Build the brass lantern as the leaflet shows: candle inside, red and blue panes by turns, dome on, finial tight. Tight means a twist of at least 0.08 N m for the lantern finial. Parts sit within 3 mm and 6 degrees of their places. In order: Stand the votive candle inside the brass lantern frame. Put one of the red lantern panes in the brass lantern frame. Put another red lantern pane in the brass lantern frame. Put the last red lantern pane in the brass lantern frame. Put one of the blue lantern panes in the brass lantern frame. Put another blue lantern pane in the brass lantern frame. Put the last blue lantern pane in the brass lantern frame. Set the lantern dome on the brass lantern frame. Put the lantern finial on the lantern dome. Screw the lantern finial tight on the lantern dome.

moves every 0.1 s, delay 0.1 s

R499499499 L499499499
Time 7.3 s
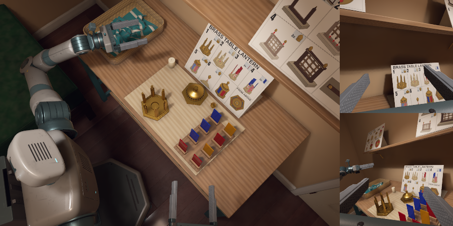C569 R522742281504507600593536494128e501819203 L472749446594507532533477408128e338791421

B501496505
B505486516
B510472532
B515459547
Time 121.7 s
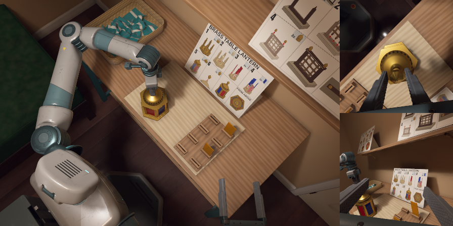C569 R562742283500507600593536498128e545820207 L482785391500600500470500595041e405732424

L499499499500435500500e498494500
L499499499500434500500
L499499500500434500500
L499500500500434500500
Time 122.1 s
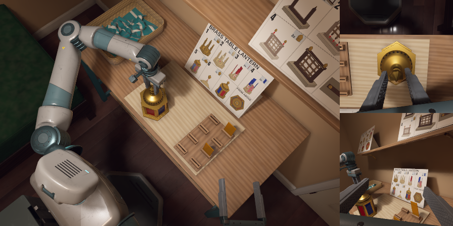C569 R562742283500507600593536498128e545820207 L482785391500600500411500546041e405730424

L499499500500435500500e499492499
L499499499500435499500
L499499499500435499500
L499499499500434500500
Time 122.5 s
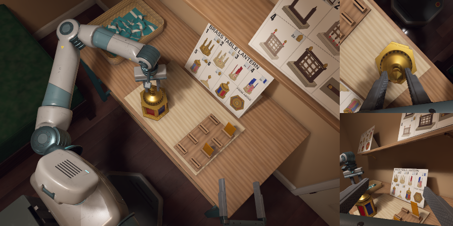C569 R562742283500507600593536498128e545820207 L482785391500600500408500461041e404727423

L499499500500434500500e500493499
L499499500500434500500
L499499499500434500500
L499499499500434500500
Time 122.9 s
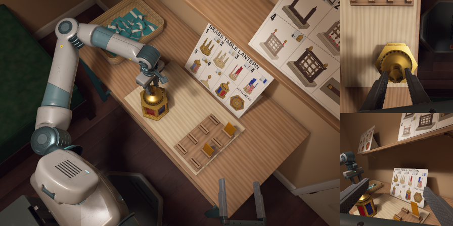C569 R562742283500507600593536498128e545820207 L482785391500600500454500411041e404725423

L499499499500435500500e500493499
L499500500500435500500
L499500500500435500500
L499499500500434500500e500491498
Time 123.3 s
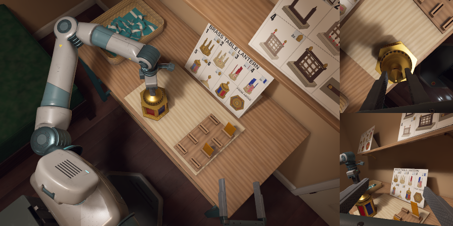C569 R562742283500507600593536498128e545820207 L482785391500600500539500408041e403723423

L499499499500434500500
L499499499501434500500
L499499499501435500500
L499499500500435500500e501492498
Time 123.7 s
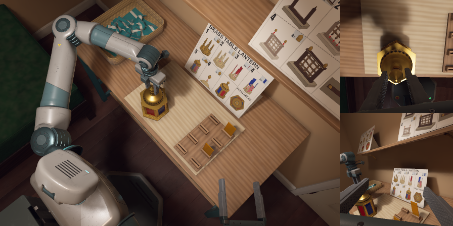C569 R562742283500507600593536498128e545820207 L482785391500600500589500454041e403720422

L499499500500434500500
L499499500500434500500
L499499499500434500500
L499499499500438500500e500491498
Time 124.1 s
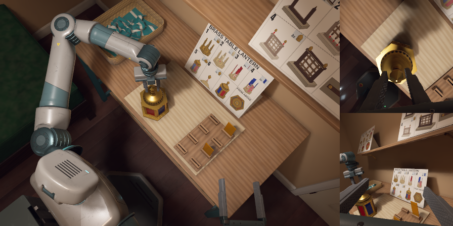C569 R562742283500507600593536498128e545820207 L482785391500600500595500530041e403717422

L499499499500456500500
hold
hold
L499499500
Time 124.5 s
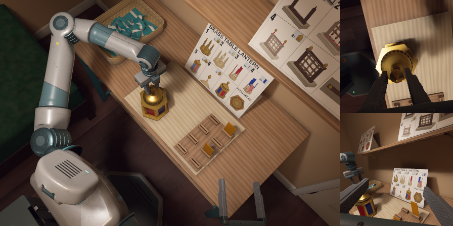C569 R562742283500507600593536498128e545820207 L482785391500600500577500564041e403715421

hold
L499499500500500500481
hold
hold
hold
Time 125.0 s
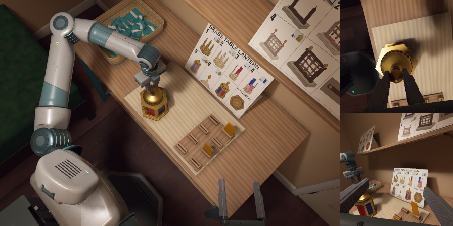C569 R562742283500507600593536498128e545820207 L482785391500600500577500564029e403715421

L499499499500504500500
L499500499500522500500
L499500499500543499504
L499500499500558499500
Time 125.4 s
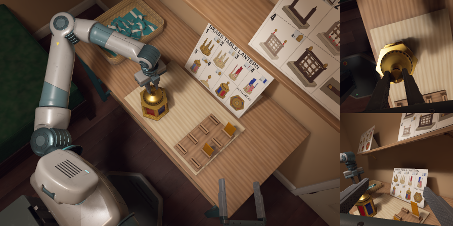C569 R562742283500507600593536498128e545820207 L482785391500600500593500538029e403716421

L499500499500564499500e500508502
L499500499500565499500
L499500499500566499500
L499500499500566499500
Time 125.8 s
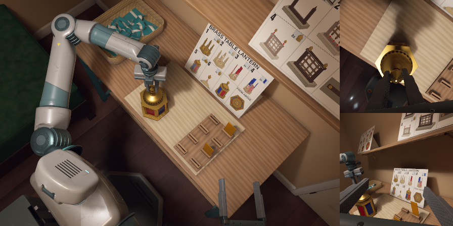C569 R562742283500507600593536498128e545820207 L482785391500600500596500471029e403719422

L499500499500566499500
L499500499500565500500e501509502
L499500499499565500500
L499500499499566500500
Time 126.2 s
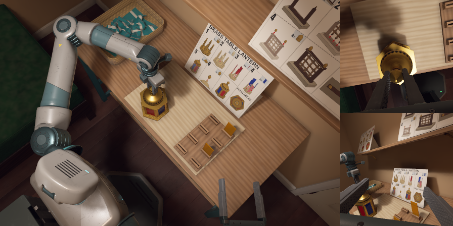C569 R562742283500507600593536498128e545820207 L482785391500600500547500412029e404722422

L499500499499566500500e502507501
L499500499499566500500
L499500499499565500500
L499500499499566500500
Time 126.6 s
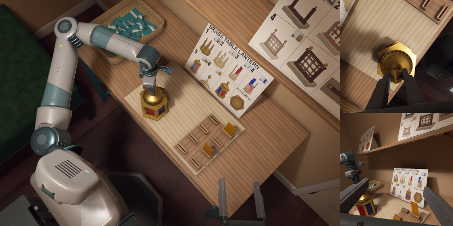C569 R562742283500507600593536498128e545820207 L482785391500600500471500404029e404724423

L499500499499566500500e502507501
L499500499499566500500
L499500499499565500500
L499500499500565500500
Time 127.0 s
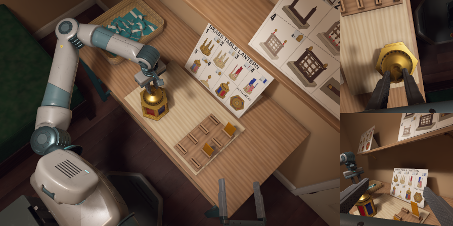C569 R562742283500507600593536498128e545820207 L482785391500600500412500453029e404727423

L499500499500566500500
L499500499500566500500e504506500
L499500499500566500500
L499500499500566500500
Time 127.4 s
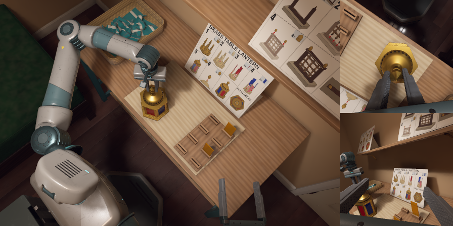C569 R562742283500507600593536498128e545820207 L482785391501600500404501529029e404729424

L498500499500566500500
L499500499500565500500e504506500
L499500499500565500500
L499500499500566500500
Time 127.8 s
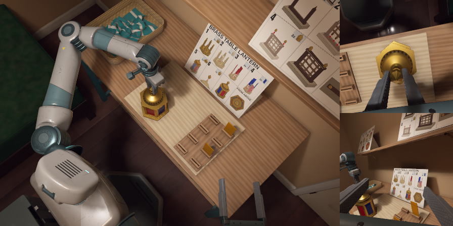C569 R562742283500507600593536498128e545820207 L482785391500600500453500588029e405732424

L498500499500562500500
L498500499500544500500
L498500499500523500500
hold
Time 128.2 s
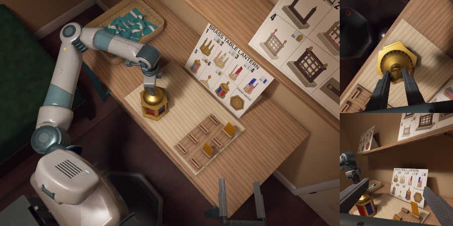C569 R562742283500507600593536498128e545820207 L482785391500600500508500600029e405734424

hold
hold
L499500499500499500511
hold
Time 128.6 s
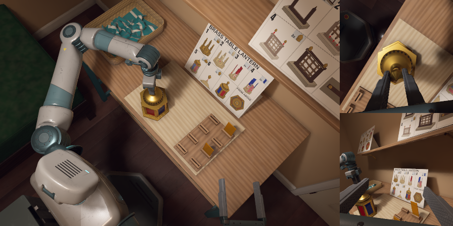C569 R562742283500507600593536498128e545820207 L482785391500600500510500599039e405734424

hold
hold
L499499500500496500500e499496500
L499499500500478500500
L498499500500457500500
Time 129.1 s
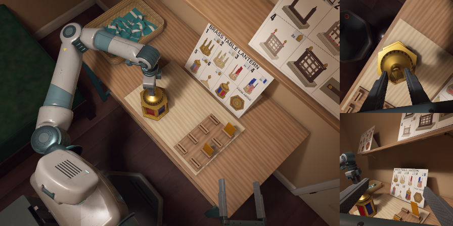C569 R562742283500507600593536498128e545820207 L482785391500600500507500600040e405733424

L499499499500442500500
L499499499500436500500e501494499
L499499499500435500500
L499499500500434500500
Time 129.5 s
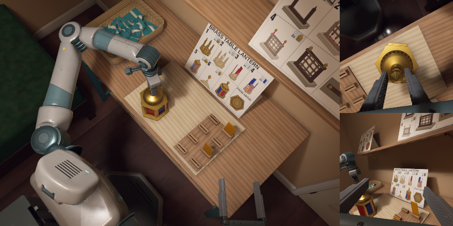C569 R562742283500507600593536498128e545820207 L482785391500600500444500583040e405731424

L499499500500434500500
L499499500500434500500e500492499
L499499499500435500500
L499499499500435500500
